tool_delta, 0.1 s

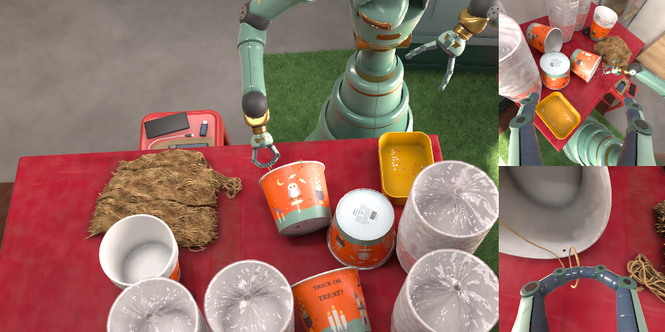R -53 1377 773, 14 71 -69, -98 0 -20, 0, tips 0 -5 85, 0 2 85. L 304 1036 806, -63 68 -38, -65 -18 74, 83, tips 0 50 96, 0 -49 97. Camera 1450, -6 87 49, 100 7 0

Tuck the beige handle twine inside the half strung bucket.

R511492498505514490500t500505496i500492495 L500500500
